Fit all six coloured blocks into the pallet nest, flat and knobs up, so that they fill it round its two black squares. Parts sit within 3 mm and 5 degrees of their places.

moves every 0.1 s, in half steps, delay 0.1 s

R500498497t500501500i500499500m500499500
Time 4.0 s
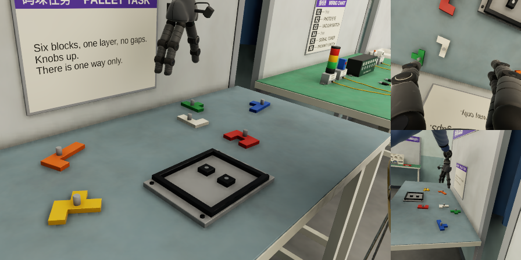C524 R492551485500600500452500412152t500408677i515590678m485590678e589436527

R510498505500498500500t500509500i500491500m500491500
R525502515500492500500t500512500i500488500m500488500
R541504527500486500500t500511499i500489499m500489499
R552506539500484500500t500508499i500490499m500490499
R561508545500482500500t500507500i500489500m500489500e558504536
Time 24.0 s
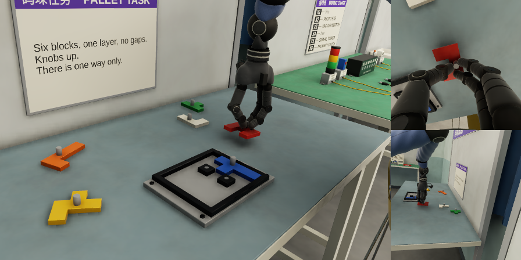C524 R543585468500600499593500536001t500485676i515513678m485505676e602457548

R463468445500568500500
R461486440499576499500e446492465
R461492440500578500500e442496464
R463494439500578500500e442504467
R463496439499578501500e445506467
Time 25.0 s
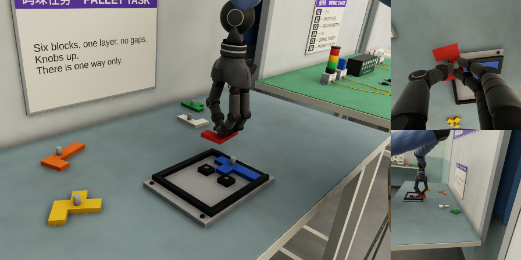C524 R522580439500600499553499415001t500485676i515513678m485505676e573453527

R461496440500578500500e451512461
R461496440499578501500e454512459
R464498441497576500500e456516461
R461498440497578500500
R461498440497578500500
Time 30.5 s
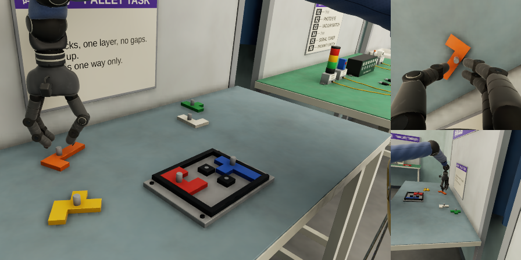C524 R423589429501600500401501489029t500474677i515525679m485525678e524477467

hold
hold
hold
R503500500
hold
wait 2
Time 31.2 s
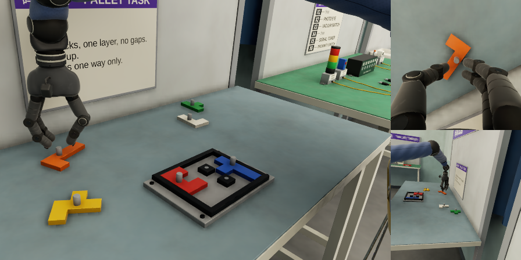C524 R423590430500600500401500489029t500474677i515525679m485525678e524477467

R500504494t500505500i500494499m500496500
R500512492500502500500
R500518492t500505500i500494500m500496500
R502518493t500505500i500495500m500496500
R503512497t500505500i500495500m500496500
R503504497t500505500i500495500m500496500
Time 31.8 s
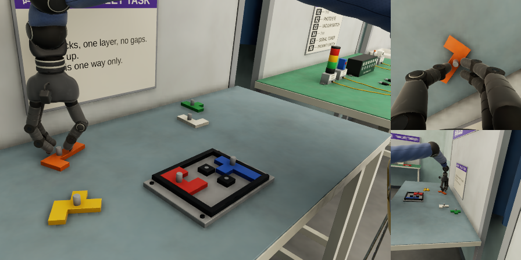C524 R423593428501600500401500490017t500480677i515519678m485520678e523480466

Rt500505500i500495500m500496500
Rt500505500i500495500m500496500
R501498499t500500499i500499500m500496500
Rt500499499m500495500
Rm500495500
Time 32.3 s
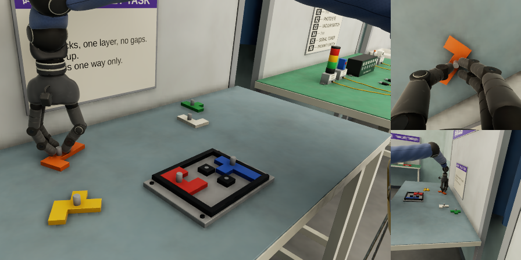C524 R423594428500600500401500490007t500485677i515514679m485515678e523481467

Rm500495500
Rm500495500
Rt500502500i500497499m500500499
Rt500505499i500495498m500499499
Rt500507497i500493497m500497498
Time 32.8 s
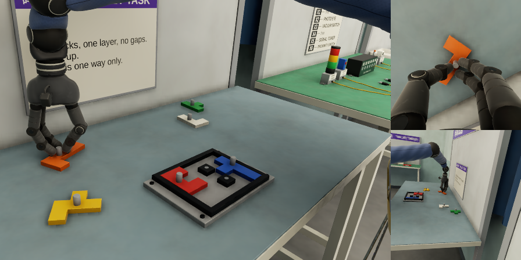C524 R423594428500600500401500490005t500484677i515514678m485509677e523481467

Rt500507497i500493497
Rt500507497i500492497
R501494499t500506498
R503480497m500499500
R506462497501498501500
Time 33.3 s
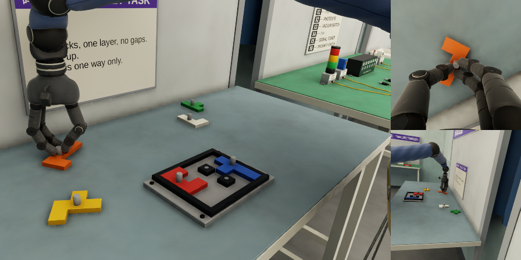C524 R423594428500600500401500490001t500486676i515514678m485506676e523481467

R517442495501488501500e511460500
R534434490500476500500e519444509
R561444484500458500500
R583466478501442499500
R592486475500434497500
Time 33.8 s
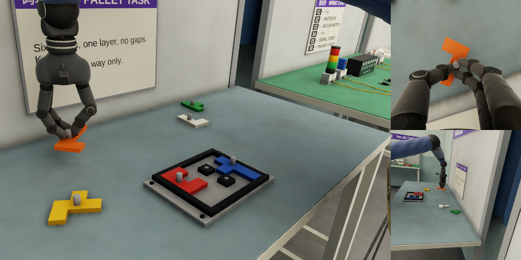C524 R435580425499600501408499461001t500486676i515514678m485505676e530465474

R593494474500432497500e530458535
R593498474500432497500e530458529
R594498473500432497500e529462525
R593498471499432496500e527464521
R592498472499432496500e526464517
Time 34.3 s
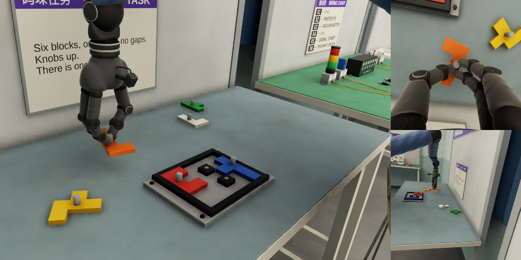C524 R457580419499600501443501418001t500486676i515514678m485505676e538455481

R593500474500432497500e525466515
R593500474500432497500e525468512
R593498474499432496500e524468508
R592498472499432496500e522468507
R592498472500432497500e520470504
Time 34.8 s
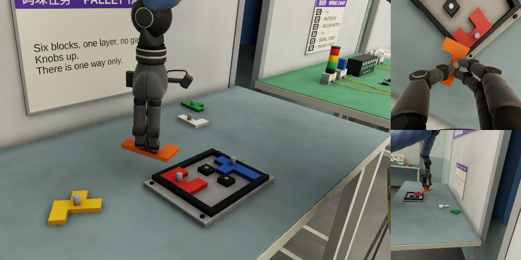C524 R482580413500600501503501400001t500486676i515514678m485505676e546444485

R592500472500432497500e520472501
R593500474500432497500e521472499
R593498474500432497500e520472498
R592498472499434496500e517474495
R592498472499434496500e516476494
